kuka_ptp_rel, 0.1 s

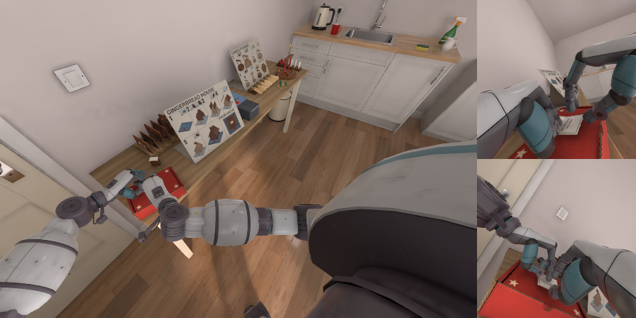R joints 31 24 -54 114 -40 -66 72, 640 11 882, 62 2 -78, 78 -5 62, 16, tips 22 40 153, 30 76 154, 5 76 154. L joints 49 36 -51 83 121 -35 -60, 706 23 855, 5 -65 -76, -53 62 -57, 0, tips 29 -54 100, 26 -61 154, 8 -54 93. Torso joints 533. Base. Camera 133 -46 1507, 53 -38 -75, -58 -81 0

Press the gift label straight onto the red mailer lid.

R: PTP_REL {A1 -0.23, A2 0.12, A3 0.00, A4 0.19, A5 -0.16, A6 -0.01, A7 0.06}
R: GRIP(15.2)
